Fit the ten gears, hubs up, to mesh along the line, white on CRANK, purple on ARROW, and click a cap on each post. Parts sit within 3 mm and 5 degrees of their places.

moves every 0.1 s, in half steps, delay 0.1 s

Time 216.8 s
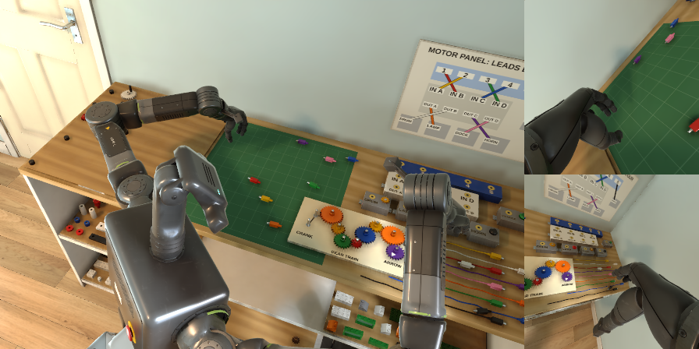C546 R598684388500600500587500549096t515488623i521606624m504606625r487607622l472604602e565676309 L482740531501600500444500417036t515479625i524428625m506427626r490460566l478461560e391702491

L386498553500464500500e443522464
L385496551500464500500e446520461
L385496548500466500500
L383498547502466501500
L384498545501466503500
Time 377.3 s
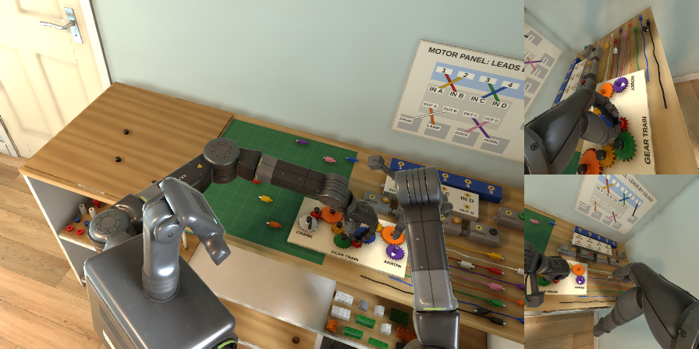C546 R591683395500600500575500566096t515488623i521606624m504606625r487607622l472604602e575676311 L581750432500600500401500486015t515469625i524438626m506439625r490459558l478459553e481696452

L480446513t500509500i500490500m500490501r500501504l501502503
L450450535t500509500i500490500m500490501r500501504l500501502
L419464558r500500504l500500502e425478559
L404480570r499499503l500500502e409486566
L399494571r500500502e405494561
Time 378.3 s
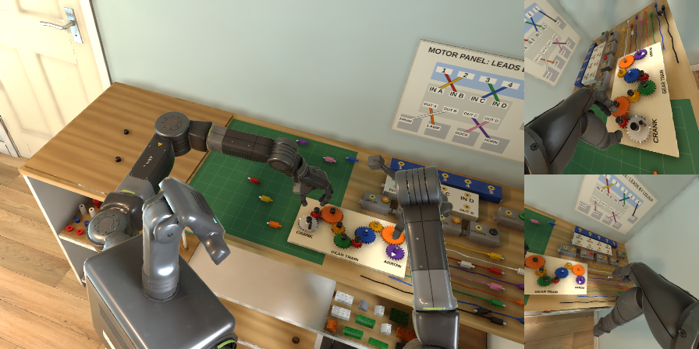C546 R591683395500600500575500566096t515488623i521606624m504606625r487607622l472604602e575676311 L544740459500600500403500477036t514479625i524427626m506427626r490460566l478460559e443692472

L397500570500476500500e399498517
L397498570499474502500
L398498568499472502500l500501500
L399498566500470500500
L399498566500470500500
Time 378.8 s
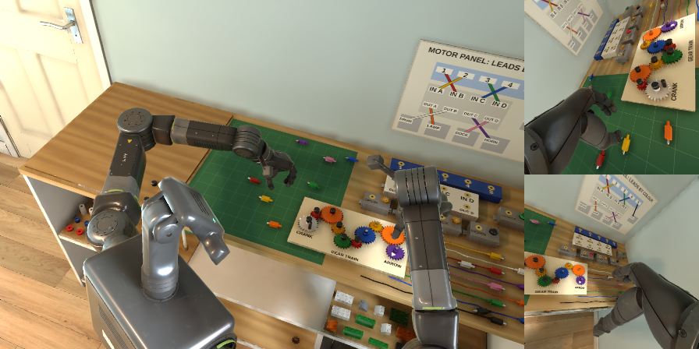C546 R591683395500600500575500566096t515488623i521606624m504606625r487607622l472604602e575676311 L519740475501600500410500456036t515479625i524427626m506427626r490460566l479461559e418693475

L398498568502468501500
L397498565501468503500e415504484
L398498564499468502500
L397496562500468500500
L397500562500466500500
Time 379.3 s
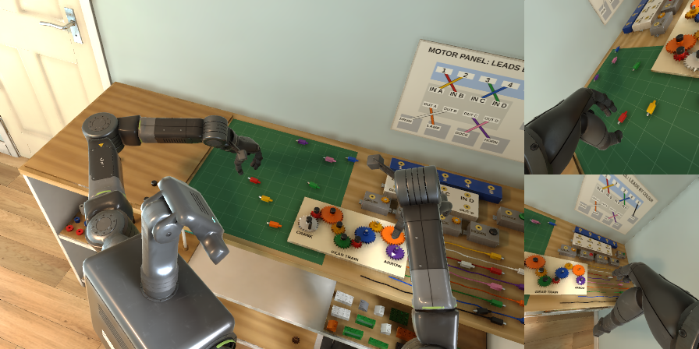C546 R591683395500600500575500566096t515488623i521606624m504606625r487607622l472604602e575676311 L493740492501600500426500433036t515479625i524427626m506427626r490460566l479461559e396695470

L397498562500466500500
L397498562499466502500
L397498562501464503500
L395498561501464503500
L396496560502466501500
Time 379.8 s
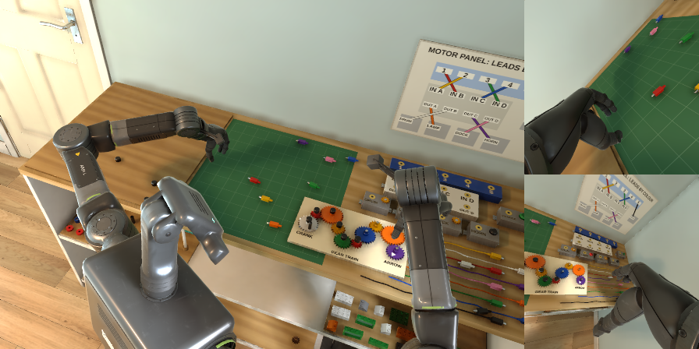C546 R591683395500600500575500566096t515488623i521606624m504606625r487607622l472604602e575676311 L468740507500600500449500414036t515479625i524427626m506427626r490460566l479461559e380699463

L394496559500466500500
L394498559500466500500
L394498559500468500500
L394496559502468501500
L394496559502468501500e474512477
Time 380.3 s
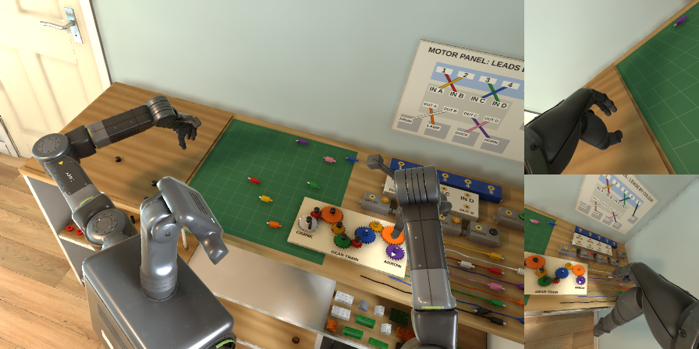C546 R591683395500600500575500566096t515488623i521606624m504606625r487607622l472604602e575676311 L442740522501600500474500403036t515479625i524427626m506427626r490460566l479461559e369702455

L394496556502470501500e477512483
L394498556500472500500e481510485
L394496556500472500500e486506489
L395496554502474501500e490504494
L392496555502474501500e493502496
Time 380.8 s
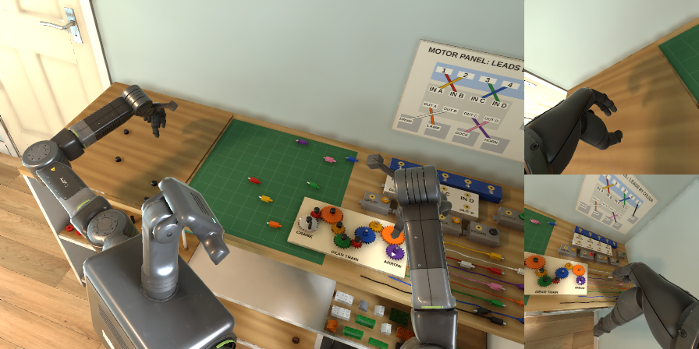C546 R591683395500600500575500566096t515488623i521606624m504606625r487607622l472604602e575677312 L415740536500600499499499400036t515479625i524427626m506427626r490460566l479461559e365704451

L395496554502476501500e497500498
L395502554502480501500e502500501
L399510552502486501500e504498505
L413524544502492501500e506498506
L435538532e506498506
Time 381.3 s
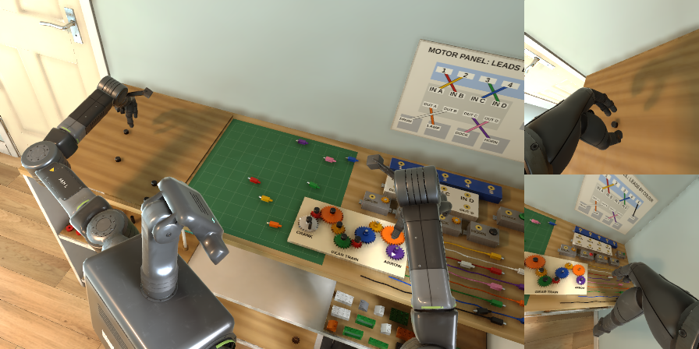C546 R591683395500600500575500566096t515488623i521606624m504606625r487607622l472604602e575676312 L390743549500600500513500401036t515479625i524427626m506427626r490460566l479461559e366704452

L459544519e504500505
L477540509e503502502
L491534504
L497526498
L499518497
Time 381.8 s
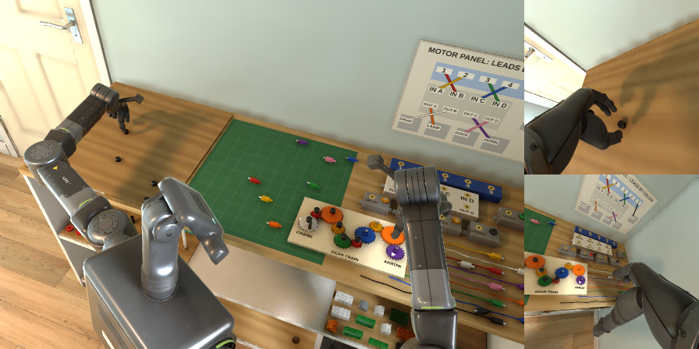C546 R591683395500600500575500566096t515488623i521606624m504606625r487607622l472604602e575677312 L385753553500600500513500401036t515479625i524427626m506427626r490460566l479461559e366704452

L499510497
L499504497
hold
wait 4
L503496495
hold
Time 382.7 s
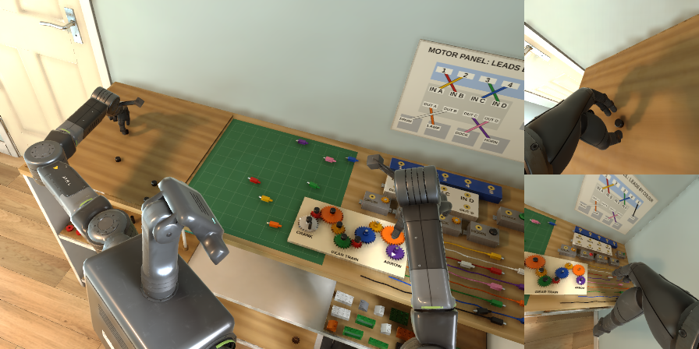C546 R591683395500600500575500566096t515488623i521606624m504606625r487607622l472604602e575677312 L385755552500600500513500401036t515479625i524427626m506427626r490460566l479461559e366704452

hold
hold
L502508497t500494500i500507500m500506500
L502518497t500489500i500512500m500511500
L502522497
